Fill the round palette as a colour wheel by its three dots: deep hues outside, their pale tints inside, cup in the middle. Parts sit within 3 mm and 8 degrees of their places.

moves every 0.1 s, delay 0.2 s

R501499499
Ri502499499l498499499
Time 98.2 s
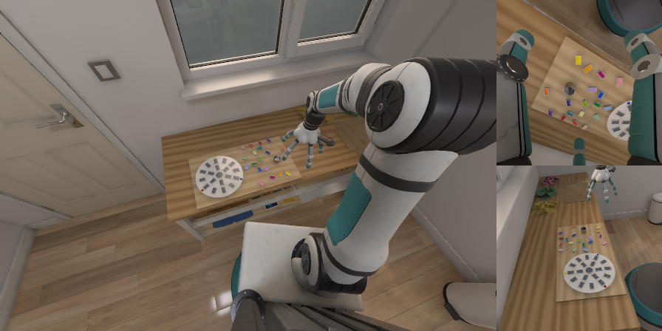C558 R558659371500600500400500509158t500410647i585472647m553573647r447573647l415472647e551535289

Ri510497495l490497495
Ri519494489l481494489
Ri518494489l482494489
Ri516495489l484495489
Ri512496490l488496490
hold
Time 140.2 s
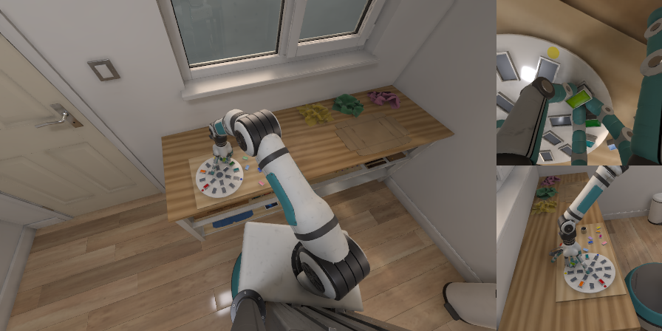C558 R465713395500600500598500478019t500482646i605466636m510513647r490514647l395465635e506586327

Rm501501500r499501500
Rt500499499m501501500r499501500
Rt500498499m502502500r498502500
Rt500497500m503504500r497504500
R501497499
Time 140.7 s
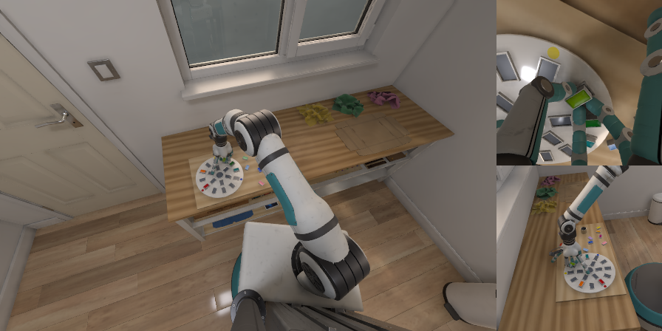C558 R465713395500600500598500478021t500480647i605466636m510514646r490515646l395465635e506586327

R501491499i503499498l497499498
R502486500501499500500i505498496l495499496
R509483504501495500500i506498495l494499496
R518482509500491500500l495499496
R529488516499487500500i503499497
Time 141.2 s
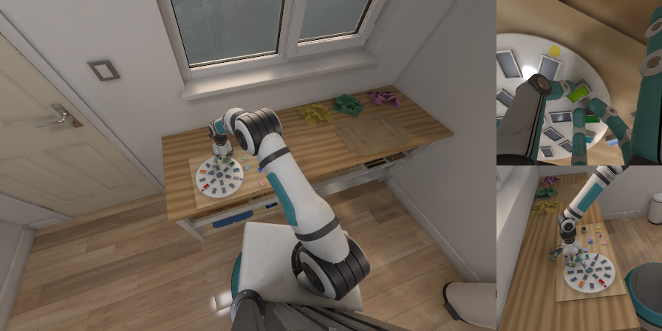C558 R465710395500600500598500479029t500478646i608465634m513518646r487518646l393465633e506583327

R538495521500485500500
R544499525500484500500l498499498
R547499526500483500500i502499498l498499497
R548499527500483500500i503499497l496499496
R548499527500484500500l497499497
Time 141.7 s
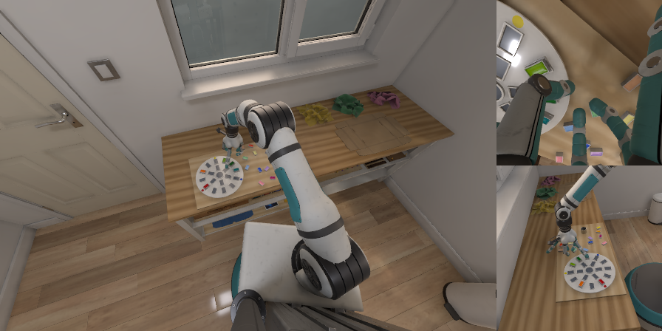C558 R479706403500600500600500500029t500477647i611464631m513518646r487518646l390465632e515581330

R548499527501484500500l498499498
R548499527501483500500l498499498
R548499527500483500500l497499497
R547500527500484500500
R545505525501484499500
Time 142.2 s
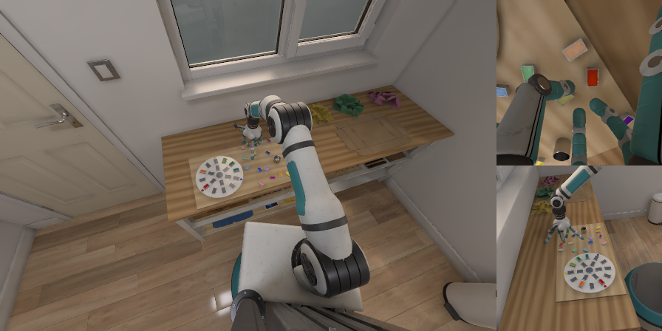C558 R508706420500600500594500535029t500477647i612464630m513518646r487518646l389464631e529587337

R540509523501484499500l498499498
R531511517500486500500
R522510511500489500500
R512506505501494500500
R504501501501498500500
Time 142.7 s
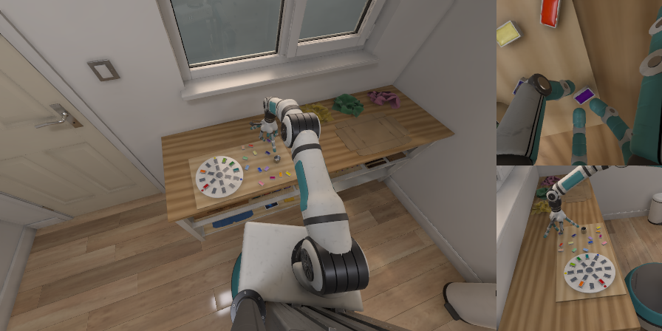C558 R530710433500600499579501561029t500477647i612464630m513518646r487518646l387463629e539601343

hold
hold
R500506499
R500512499
R500511499500499500500
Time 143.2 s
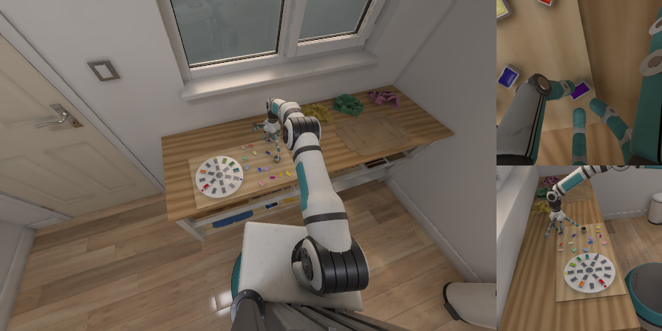C558 R533712435500600500576500565029t500477647i612464630m513518646r487518646l387463629e541604344

R501506499
hold
R501499499
hold
hold
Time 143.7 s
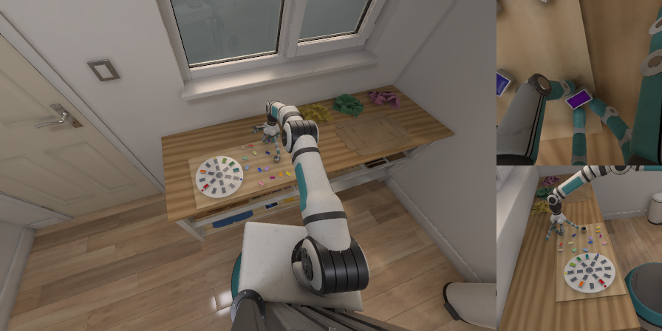C558 R533717435500600500575500566029t500477647i612464630m513518646r487518646l387463629e541608344

Rt500503500i501500499m498498500r502497500
Rt500505500m497496500r503496500
Rt500505500
Rt500505500m497496500r503496500
Rt500505500m497496500r503496500
Rt500502499i501500499m499499499r501499499l502501501
R500496499i500500499l503501503
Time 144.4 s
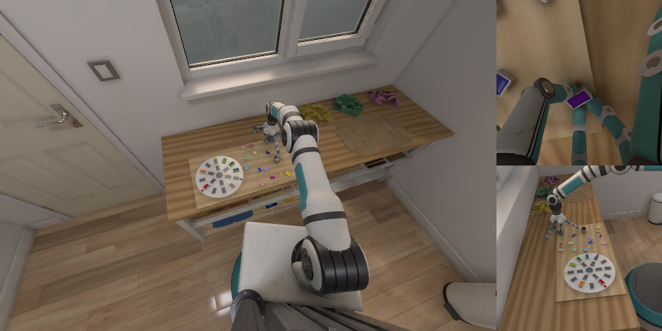C558 R533716435500600500575500566020t500482647i611464631m510515647r490515647l387463629e541608344

R500490499i499500500r500499498l503501503
R498483495500501500500m500499499l505502504
R493479488500502500500i501499499l503501502
R486480479500503500500
R479483470500505500500r500499500l502501501
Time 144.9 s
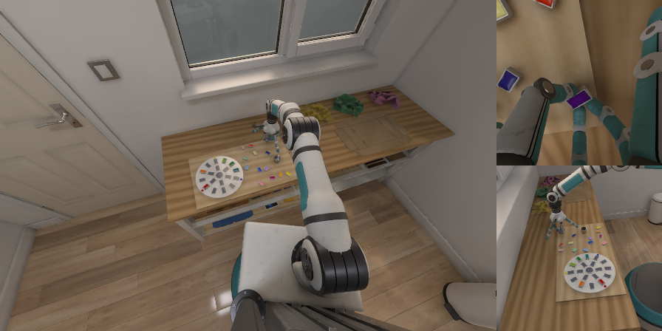C558 R532712434500600500576500565020t500482647i606466635m510515646r490515646l392465633e540604343

R474489463500505500500
R471494459500505500500
R470498458500505500500
R469499458499505500500
R469499458499505501500
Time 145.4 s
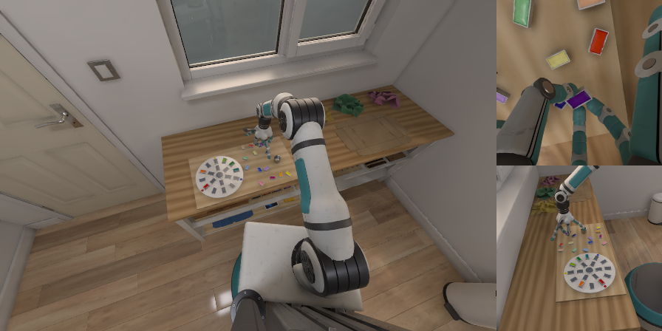C558 R518706416500600501581499558020t500482647i607465634m510515646r490515646l394466635e534582337

R470499458500505501500
R470499458500505500500
R470499458499505500500
R469499458499505500500
R469499458500505500500
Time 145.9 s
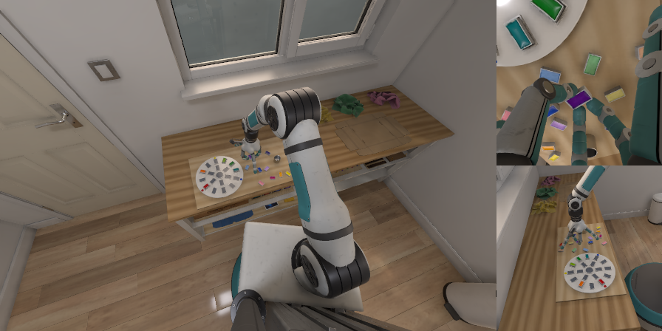C558 R501706393500600500587499550020t500482647i607465634m510515646r490515646l394466635e525570327

R470499457500505501500
R470499457500505501500
R470498458500505500500
R469499458499505500500
R470500460499505501500t500503499m501498500r500498500l500500501
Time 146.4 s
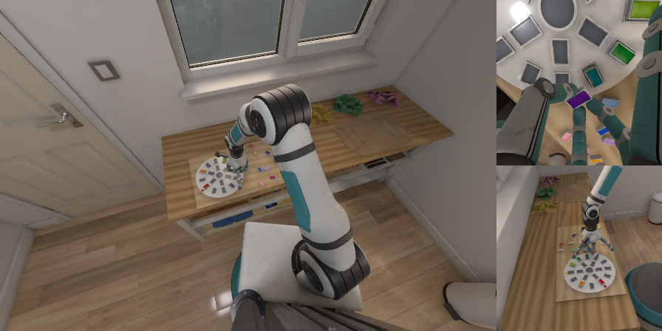C558 R484706370500600501591499541020t500482647i607465634m510515646r490515646l394466635e515562317

R473503462500505501500
R478506468500505500500
R484509476499504500500
R490508486
R497504494500501501500
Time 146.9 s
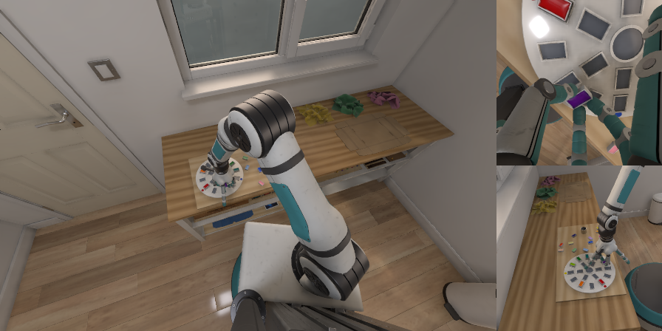C558 R470707352501600500594499533020t500483647i607465634m511515647r489515647l394466635e506559308

R500500498
hold
Rm499498499r501498499l500500499
R501501499
R501504499500501500500
R501505499
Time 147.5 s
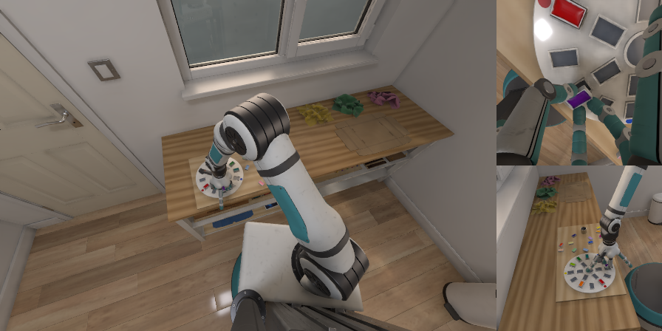C558 R467710348500600500595500531020t500483647i607465634m511515647r489515647l395466636e503561308

R501505499
R500504499
R500502499
R501501499
hold
